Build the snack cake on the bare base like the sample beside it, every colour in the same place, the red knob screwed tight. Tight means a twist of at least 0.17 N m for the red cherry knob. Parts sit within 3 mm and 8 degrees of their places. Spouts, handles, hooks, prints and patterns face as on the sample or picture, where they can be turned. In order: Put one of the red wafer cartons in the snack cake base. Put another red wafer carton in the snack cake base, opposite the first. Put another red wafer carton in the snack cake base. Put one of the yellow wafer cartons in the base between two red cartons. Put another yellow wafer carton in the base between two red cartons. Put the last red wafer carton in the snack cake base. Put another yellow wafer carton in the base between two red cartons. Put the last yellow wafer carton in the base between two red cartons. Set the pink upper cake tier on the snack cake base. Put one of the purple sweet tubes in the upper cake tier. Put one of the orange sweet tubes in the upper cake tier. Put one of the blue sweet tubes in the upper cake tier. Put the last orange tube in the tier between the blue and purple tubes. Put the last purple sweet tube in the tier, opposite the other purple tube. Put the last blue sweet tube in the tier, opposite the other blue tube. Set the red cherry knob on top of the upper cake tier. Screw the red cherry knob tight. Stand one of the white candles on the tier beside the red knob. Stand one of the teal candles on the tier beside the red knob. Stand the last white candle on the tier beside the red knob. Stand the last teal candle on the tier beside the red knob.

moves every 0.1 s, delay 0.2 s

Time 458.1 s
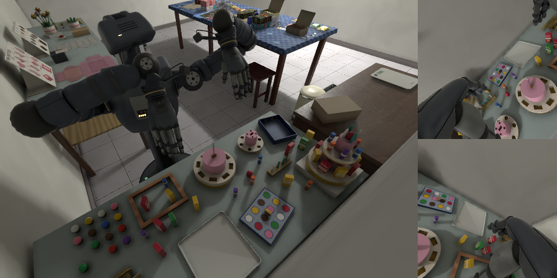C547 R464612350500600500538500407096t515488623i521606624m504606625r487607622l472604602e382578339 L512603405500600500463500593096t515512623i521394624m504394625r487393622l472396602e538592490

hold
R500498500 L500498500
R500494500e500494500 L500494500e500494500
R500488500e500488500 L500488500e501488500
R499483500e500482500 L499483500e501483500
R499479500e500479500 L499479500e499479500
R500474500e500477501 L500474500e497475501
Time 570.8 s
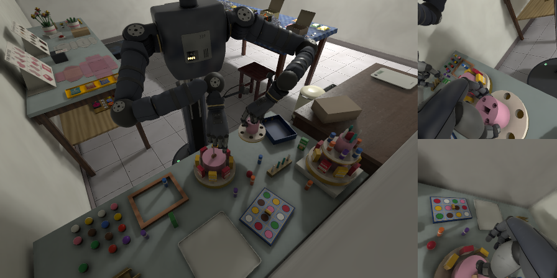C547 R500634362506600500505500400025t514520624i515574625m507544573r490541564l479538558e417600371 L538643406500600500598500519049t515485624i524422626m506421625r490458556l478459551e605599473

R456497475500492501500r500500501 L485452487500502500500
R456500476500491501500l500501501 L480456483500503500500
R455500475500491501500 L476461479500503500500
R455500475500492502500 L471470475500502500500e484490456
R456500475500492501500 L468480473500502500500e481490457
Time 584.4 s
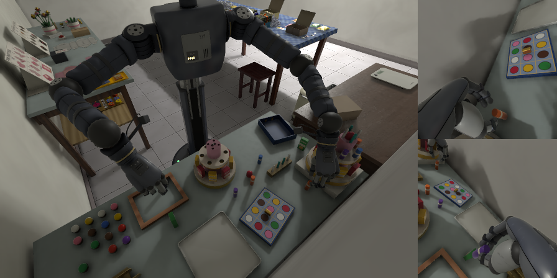C547 R456632324503600509580503441009t515534624i524558626m506558625r490542557l478542551e374587384 L588667344500600500512500599027t515474624i523432625m506432625r490460566l479461559e592605446

R527500528503496499500
R531501532503496499500
R536503536503495499500
R538505538502495499500
R536508538502496500500
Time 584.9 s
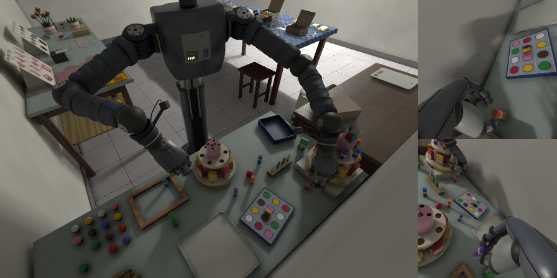C547 R472632340503599514585505447009t515534624i524558626m506558625r490543556l478542551e379589381 L588668344500600500512500599027t515474624i523432625m506432625r490460566l479461559e592605446

R530513532502497500500
R523517523502497499500e515508495
R512518513
R503515504
R499509501
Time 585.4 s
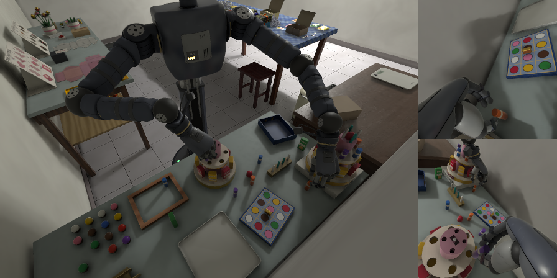C547 R489638356503598518588506453009t515534624i524558626m506558625r490543556l478542551e387593377 L588668344500600500512500599027t515474624i523432625m506432625r490460566l479461559e592605446

hold
R500499499
hold
hold
R499500500501500498500t501511497i498490496m500498499 L499503501
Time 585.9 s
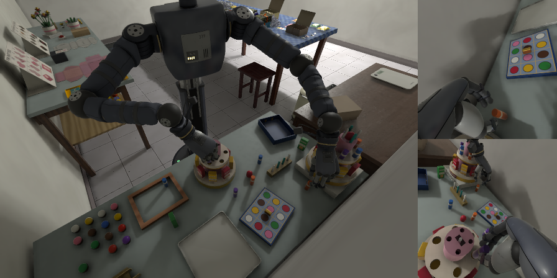C547 R489642357503598518588505453009t515534624i524558626m506558625r490543556l478542551e388595378 L588668344500600500512500599027t515474624i523432625m506432625r490460566l479461559e592605446

R498500499502501495500 L499506501
R497500499502501494500 L500510501
R497500499502501495500 L500512500t500496500i500503500m500504500
R499503500 L500511500m500505500
R501505500501500499500 L500509500t500496500i500504500m500505500
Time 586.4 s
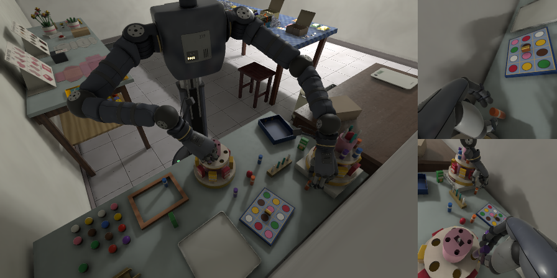C547 R489642357509598520588501453009t514533624i524557625m506558625r490543556l478542551e385596379 L588670345500600500512500599027t515474624i523432625m506432625r490460566l479461559e591606446

R501505500 L500506500t500496500i500504500m500505500
R500503500 Li500504500m500505500
R499502500499500500500 L500500500t500497500i500504500m500505500
R499501499497500501500 Lt500496500i500504500m500505500
R500501502494500502500 Lt500501500i500504500m500500499
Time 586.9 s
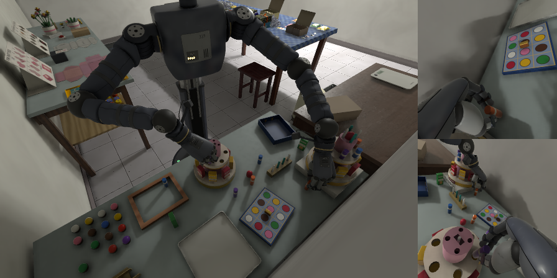C547 R489644357512597521588500453009t514533624i524556625m506558625r490543556l478542551e385597380 L588675345500600500512500599014t515468624i523439625m506440625r490460566l479461559e589608445

R502502505492500503500 Li500504500m500499500
R502504506491500503500t504511497 Lt500495499i500501500m500503499
R502504506491500503500 Lt501489497i500501499m500505498r500500498l500500498
R502502504494500502500 Lt501491498m500505499r500500497
Lt500492498i499502499l501500497
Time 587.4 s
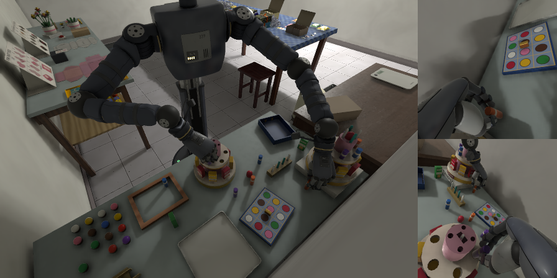C547 R489646358507599508588498453009t514533624i524556625m506558625r490543556l478542551e385598380 L588675345500600500512500599012t515468624i524442626m506442625r490460566l479461559e589608445

R500500500 Li499503499m500505498r500500497
Lt500492498r500500497l501499498
L500499500i499504499l500500498
R500502500 L500494500r500500497l500500498
R500504500 L500487500t500491498m499505498l500500498
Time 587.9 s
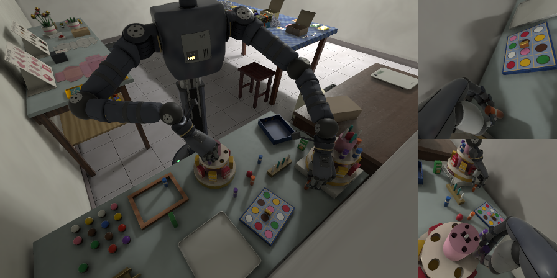C547 R490646358506600505588497453009t515533624i524557625m506558625r490543556l478542551e386598380 L588675345500600500512500599010t516467624i523441625m507442626r490460561l479460556e589608445

R500504501 L499474500r500499497l500499498
R500503501t502509498i498494498m500499500 L497463501500499501500t500490497l500499498
R500502500t501503499i499498499 L493456503500498501500l500499498
R500502500t500499500i500501500m500501500 L488453505500498502500r499499499e513480508
Rt500498500i500502500m500502500 L481453506500497502500i500505498m500506497l500499499e512480508
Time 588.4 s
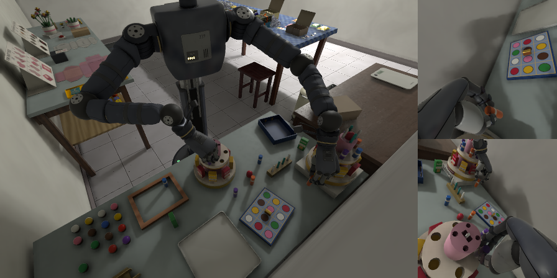C547 R490648359506600505588497453010t515533624i524557626m506558625r490543556l478542551e386599380 L587661345499600500511500599010t516466624i523441625m506442626r490459558l479459552e594602448

R500500500t500497500i500503500m500504500 L474458508500497502500t500489497r500499499e509485506
R500499500t500496500i500504500m500505500 L467464510500497503500r500499499e507489506
R501497499t500495500i500507500m500506500r500500503l501498502 L462470512500497503500
R501491500t500497500r500499504l500498505 L458478514500497503500
R500486499r500498507l500499504 L455484514500496503500
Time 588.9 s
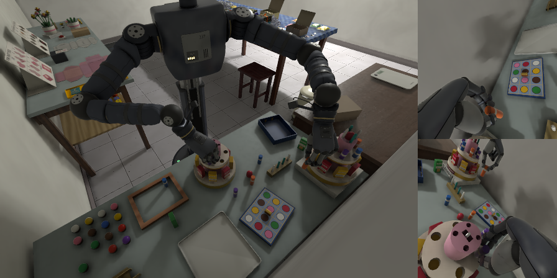C547 R490648358506600505588497453018t515529625i524562626m506563625r490543556l478542551e386599380 L573638350495600499505501600010t516466624i524442625m506442625r490458556l478458551e599594452

R497482495500499500500r500499504l500499503 L456490514500497503500
R492480489500497500500t500499500i500502500m501502500r500501503 L459495512500497503500
R483483477500493501500r500500502l500500502 L465498510
R474489467499490501500r500500502l501500502 L469500510500498502500
R466493465499488501500 L465501511500498502500
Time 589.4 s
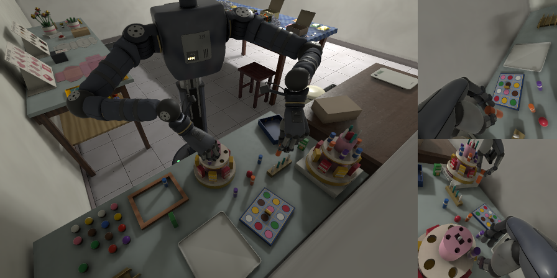C547 R487639355505600505590497456026t515527624i524567626m506567625r490541563l478539556e384594380 L550632358490600498499502600010t516466624i524442625m506442625r490458556l478458551e598595450

R462496471499487501500r500500502l501500502e483490507 L459501513500498502500e491504488
R465498481499488500500r500499501e484492508 L454502515500497502500e489505485
R469499491499490500500r500499501 L452503515500497502500
R467503499499489501500l500500501 L452506515500497502500
R463508504499487501500 L454509515500498502500
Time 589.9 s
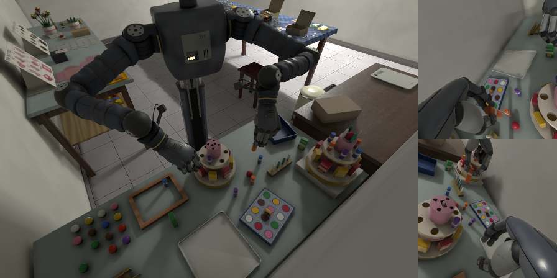C547 R470636341503600504597498475027t515526624i524568626m507568625r490541566l479539559e376590383 L531632365488599497495502600010t516466624i524442625m506442625r490458556l478458551e594598445

R460517512499486501500 L463514512500498502500
R460525518498485501500 L473518509
R467534520498484501500 L486517505
R475541518499485501500 L496514502
R485544512499487501500 L501508500
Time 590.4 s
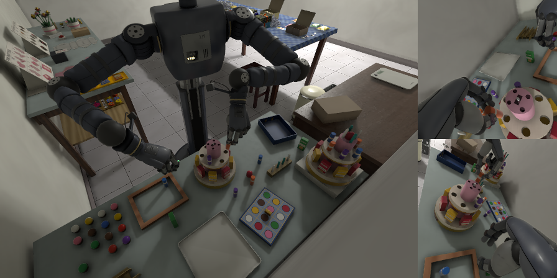C547 R448645347501600502600499503027t515526624i524568626m507568625r490540566l479539560e364590394 L508639373484599497490502600010t516466624i524442625m506442625r490458556l478458551e584607437

R492541507499490500500
R496531503499494500500e505508498 L501500500499500500500
R498520501499497500500
R500509501
hold
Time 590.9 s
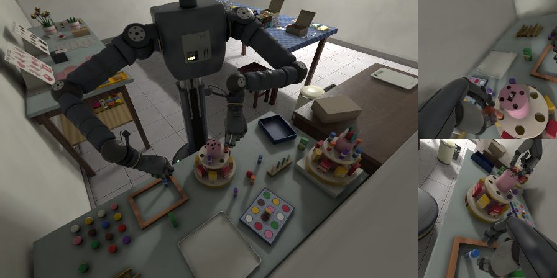C547 R441665351500600500598500521027t515526624i524568626m507568625r490540566l479539560e364594395 L508642373484599496490502600010t516466624i524442625m506442625r490458556l478458551e584608438

hold
hold
R500503500 L500502499501500500500
R500507500 L501504499
R500511500 L501504500501500501500
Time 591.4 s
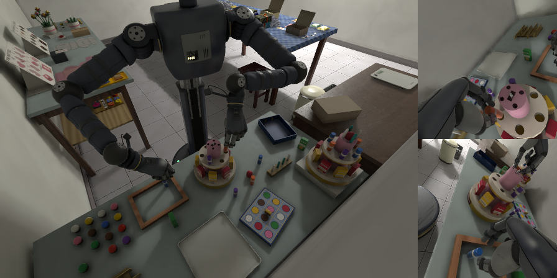C547 R441668352500600500598500522027t515526624i524568626m507568625r490540566l479539560e365595395 L508642373484599496490502600010t516466624i524442625m506442625r490458556l478458551e583608438

R500512500t500505500i500495500m500496500 L501503500
R500510500i500494500m500495500 L501502500500500499500
R500508500t500505500i500494500 L501502500500500497500
R500506500t500505500i499493500m500495500 L499501500501500494500
R500503500t500505500i500494500m500495500 L495502500502500492500e490494485
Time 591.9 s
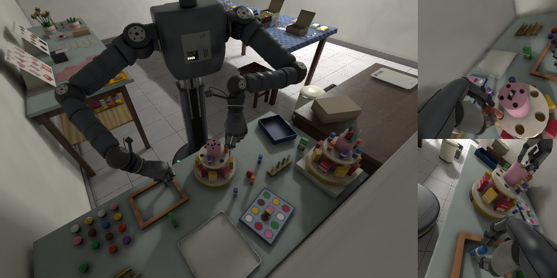C547 R441673352500600500598500522019t515530625i524563626m507564625r490540566l479539560e366598395 L508644373485599497490501600010t516466624i524442625m506442625r490458556l478458551e583609438

R500501500t500505500i500493499m500495500 L493504499502500490500e487494482
Rt501500500i500498499m500495500 L494504498502500490500
Rt501504499i499496499m499499500 L496502499501500494500
Rt501509497i499495498m499498498r500500499l500500499
Rt501514496i498493498m499497498r500500497l500500497
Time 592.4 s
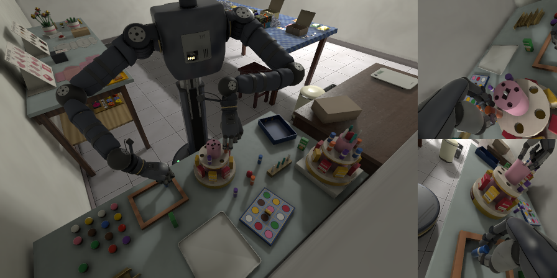C547 R441674352500600500598500522012t515532625i524558626m507558626r490540566l479539560e366598395 L506646372501600500490500600010t516466624i524442625m506442625r490458556l478458551e577607431

Rt501514496m500496498l501500497
Rt502513496r500500497
Ri498492497r500500497l501501498 L500502500
Rl501500498 L500503500
Rr500500497l500500498 L500504500
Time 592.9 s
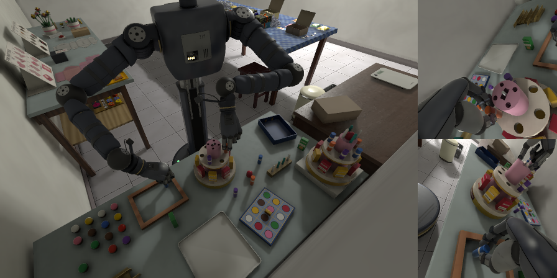C547 R441674352500600500598500522009t514534624i524558626m506559625r490540563l479539557e366598395 L506646372501600500490500600010t516466624i524442625m506442625r490458556l478458551e577607431

R500499500r500500497l500500498 L500504500t501492497i499503499m500505498r500499500
R500493500 Lt500497499i500501499m500502499
R500485500500499500500r500501497l500501498 L500501500t500501500i500499500m500499500r500501500
R501472501500497500500 Lt500502500i500498500m500498500r500501500
R503460502499496500500 Lt500503500i500497500m500496500
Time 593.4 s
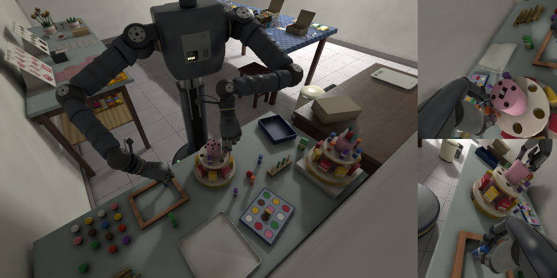C547 R441673352500600500598500522009t514534624i524558626m506559625r490540559l479540554e366598395 L506648372501600500490500600010t516467624i524441625m506442625r490457556l478458551e577607431

R505453504497494500500r499501499l500501499 L500499500t500504500i500496500m500496500
R509450507497492499500e496482498 L500497500t500504500i500495500m500494500r500500503l501502502
R515451511497491499500 L500492500r500501504l501503503
R521455516497490499500r500502499 L500486499t499501500r500501507l500502505
R529463521497490499500 L500476494500503500500
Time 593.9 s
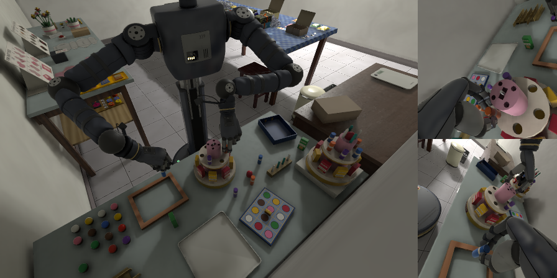C547 R445649354501600495594500533009t514534624i524558626m506559625r490541557l478542552e363589395 L506647372501600500490500600022t516472624i524436625m506436625r490458558l479460552e577607431

R534473525498490498500 L500469487500507500500t500502500i500498501m500498500r500500504l500500502
R532485523498491498500 L501472472500511500500l501500502e501478490
R529494521498493499500 L503479460500515500500t500501500r500500502
R528498520498494499500 L509486459500516501500l500500502
R529501521498494498500 L515493465500515501500l500500502
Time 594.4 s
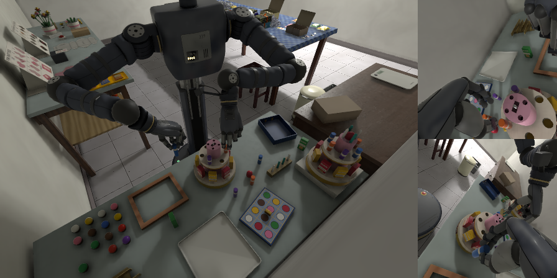C547 R461633365505599490587501550009t514534624i524558626m506559625r490543556l478542551e370589388 L506634363501600500503500600027t515474624i524433626m506433625r490459564l479461557e577597426

R534503525498493498500e522507486 L520498475499513500500
R539506529498492498500e528509484 L524503486499512500500
R534511525498494498500e527510487 L530511495500514501500
R525515519499496499500e520511492 L535520500500517501500
R513516510499497499500 L532528505500518500500
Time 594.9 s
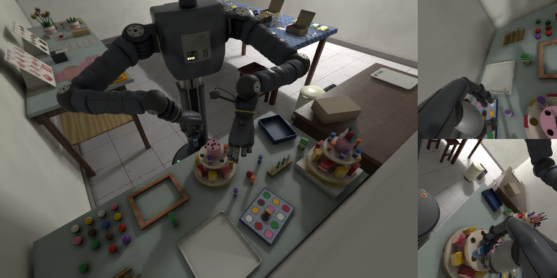C547 R480635378509599487580501561009t514534624i524558626m506559625r490543556l478542551e383594380 L516632348501600500530500595027t515474624i524433626m506432625r490459566l479461559e581595429

R504515503500499499500 L527534507500518500500
R499509500 L521541508500518500500
L516545507500518500500
Rt501511497m500495498 L510544505500516500500
L506540503500512500500
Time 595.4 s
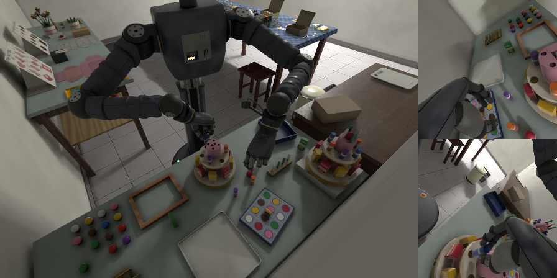C547 R485642381510599487578500563009t514534624i524558626m506559625r490543556l478542551e385597380 L531650351500600500561500579027t515474624i524433626m506432625r490459566l479461559e586603438

L503530502500508500500e494510500
L501519501499504500500
L500509500
L499503500500501500500
hold
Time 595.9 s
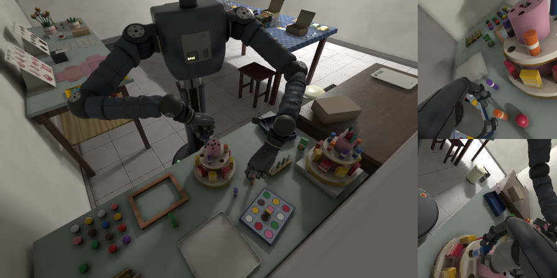C547 R485642381510599487578500563010t514534625i524558626m506558625r490543556l478542551e385597380 L533667352500600500573500568027t515474624i524433626m506432625r490459566l479461559e584609439

L500499500
hold
hold
L500499500
hold
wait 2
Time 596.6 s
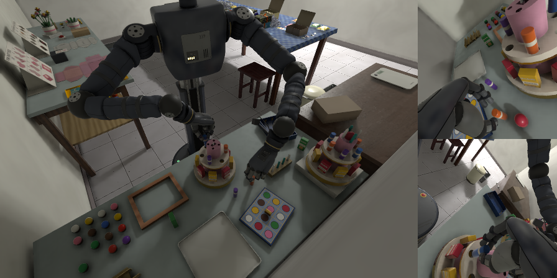C547 R485642381510599487578500563010t514534625i524558626m506558625r490543556l478542551e385597380 L533667352500600500574500568027t515474624i524433626m506432625r490459566l479461559e583609438

R500503500501500501500 L500503500
R500505500 L500506500
R500505500501500500500 L500510500
R499504500 L500513500t500495500i500506500m500505500
R499502500501500501500 L500512501
R499501501502500502500 L500508501t500495500i500507500m500505500
R501501499504500504500 L500505500t500495500i499507500m500505500
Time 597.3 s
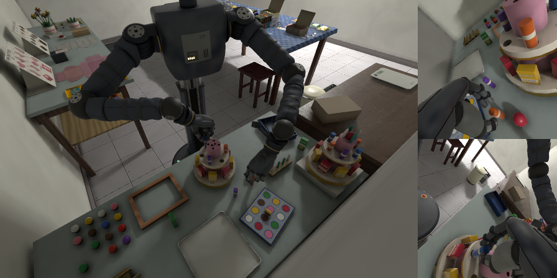C547 R485644381510599488578500563010t514534625i524558626m506558625r490543556l478542551e386598380 L533672352500600500574500568022t515472625i524435626m506435626r490459566l479461559e582611438

R503502497506500506500 L500503500t500496500i500507500m500505500
R505504495508500506500 Lt500495500i500507499m500506500
R505504495508500506500 Lt500498499i500503499m500501499
Lt501493498i499503499m500502499r500500499
R501501500501500501500 Lt501488496i498505498m499503498r500500497l500500498
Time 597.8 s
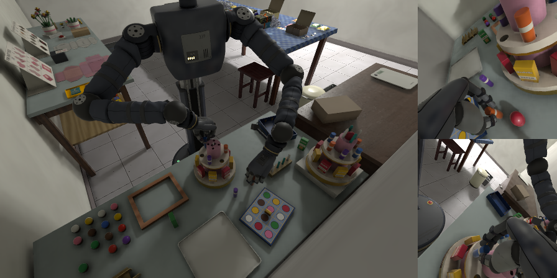C547 R486646380501600500578499563010t514534625i524558626m506558625r490543556l478542551e392599377 L533674352500600500574500568011t515468625i525444626m507441626r490459566l479461559e581612438

Lt501487496i498506498m499505498l501500497
Li498507497r500500497
Lm500506497r500500497l501499497
hold
L500501500i499507498m500506498r500500497l500500498
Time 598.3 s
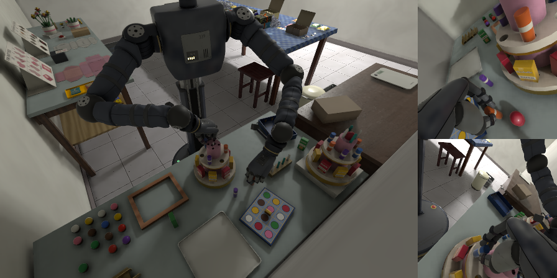C547 R486646380499600502578500563010t514534625i524558626m506558625r490543556l478542551e393599377 L533674352500600500574500568009t515466624i524443626m506441625r490459562l479461556e581612439

Lr500500497l500500498
hold
Lt501490497m500505498r500499497l500499498
Lt501492498i498505498m500504498
Lt501491498
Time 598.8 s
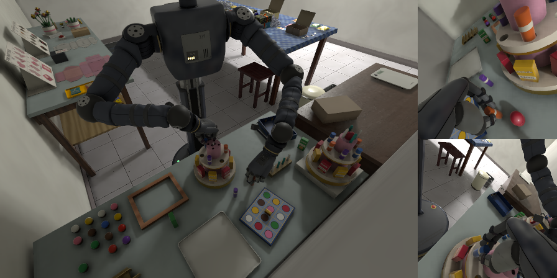C547 R486646380499600502578500563010t514534625i524558626m506558625r490543556l478542551e393599377 L533674352500600500574500568009t515466624i524444626m506441625r490460558l479460553e581612439

Lt502489497i498506498m500505498r499499499l500499499
R500502499 Lt502487496i499507498
R500503499 Lr499499499l500499499
R500504500 Lr500499499
R500503500t501506498i500496499m500498499
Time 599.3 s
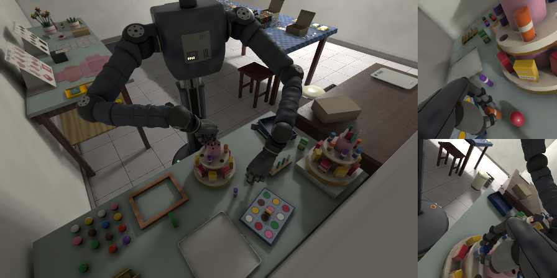C547 R486647380499600502578500563010t514534625i524558626m506558625r490543556l478542551e393600377 L533674352500600500574500568009t515466624i524444626m506441625r490458556l478459551e581612439

R500502500t500499500i500499500m500499500
Rt500498500i500502500m500502500
Rt500498500i499503500m500503500
Rt500497500i500504500m500504500 L500497500
R501499500t500495500i500507500m500507500r500499502l500499502 L500491500
